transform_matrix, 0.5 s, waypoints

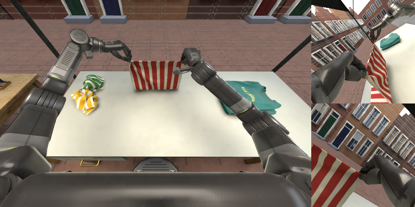R 611 -155 1112, 68 6 -73, 73 6 69, 0, tips 15 42 125, 21 51 126, 5 49 126, -13 47 122, -28 49 109. L 613 154 1113, 17 -47 -87, -28 82 -50, 0, tips 10 -42 124, 21 -48 125, 1 -54 128, -12 -46 121, -27 -49 110. Base. Head 0 54. Camera 69 0 1446, 58 0 -81, 0 -100 0
right matrix: -0.082 0.725 0.684 0.611 0.997 0.056 0.060 -0.155 0.005 0.686 -0.727 1.112; gripper: 0.000; thumb: 0.015 0.042 0.125; index: 0.021 0.051 0.126; middle: 0.005 0.049 0.126; ring: -0.013 0.047 0.122; little: -0.028 0.049 0.109
left matrix: -0.943 -0.284 0.173 0.613 -0.332 0.820 -0.467 0.154 -0.009 -0.498 -0.867 1.113; gripper: 0.000; thumb: 0.010 -0.042 0.124; index: 0.021 -0.048 0.125; middle: 0.001 -0.054 0.128; ring: -0.012 -0.046 0.121; little: -0.027 -0.049 0.110
base: 0.000 0.000 0.000
head: 0.001 0.942

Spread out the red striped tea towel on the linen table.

right matrix: -0.083 0.727 0.682 0.551 0.997 0.058 0.059 -0.155 0.004 0.684 -0.729 1.052; thumb: 0.019 0.073 0.108; index: 0.019 0.032 0.117; middle: 0.005 0.040 0.121; ring: -0.013 0.048 0.122; little: -0.027 0.050 0.109
left matrix: -0.986 -0.154 0.068 0.553 -0.168 0.908 -0.384 0.154 -0.003 -0.390 -0.921 1.053; thumb: 0.019 -0.074 0.108; index: 0.019 -0.032 0.117; middle: 0.005 -0.039 0.121; ring: -0.013 -0.048 0.122; little: -0.027 -0.050 0.110
head: -0.001 0.941
